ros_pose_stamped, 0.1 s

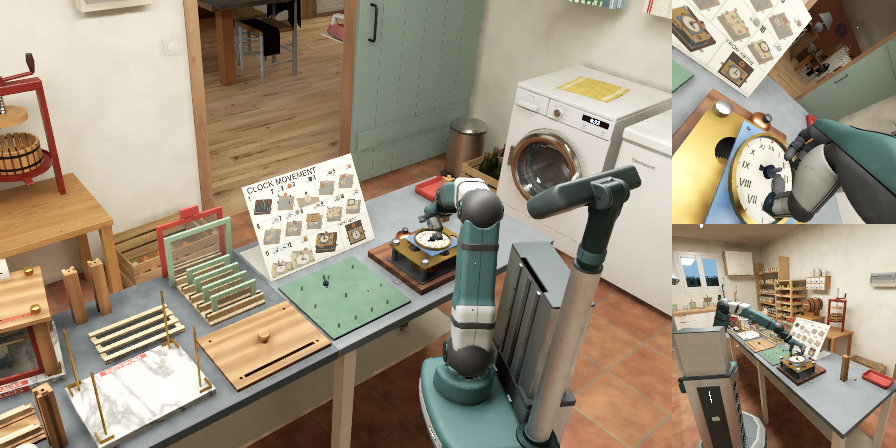R -6 -549 126, -17 -2 -98, 10 -100 1, 17, tips 17 25 107, 17 69 108, 6 45 78. Base. Camera 537 1051 1186, -12 -84 -53, -99 12 3
pose: {position: {x: -0.0057, y: -0.5487, z: 0.1257}, orientation: {x: 0.995, y: 0.048, z: -0.087, w: 0.007}}
gripper: {position: 0.0165}
thumb: {thumb_x: 0.0172, thumb_y: 0.0250, thumb_z: 0.1066}
index: {index_x: 0.0174, index_y: 0.0687, index_z: 0.1080}
middle: {middle_x: 0.0057, middle_y: 0.0445, middle_z: 0.0777}
base: {forward: 0.0000, left: 0.0000, turn_left: 0.000}

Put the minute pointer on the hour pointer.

pose: {position: {x: -0.0128, y: -0.5483, z: 0.1336}, orientation: {x: 0.997, y: 0.017, z: -0.069, w: 0.003}}
gripper: {position: 0.0164}
thumb: {thumb_x: 0.0173, thumb_y: 0.0246, thumb_z: 0.1063}
index: {index_x: 0.0173, index_y: 0.0685, index_z: 0.1080}
middle: {middle_x: 0.0057, middle_y: 0.0444, middle_z: 0.0757}
base: {forward: 0.0000, left: 0.0000, turn_left: -0.001}
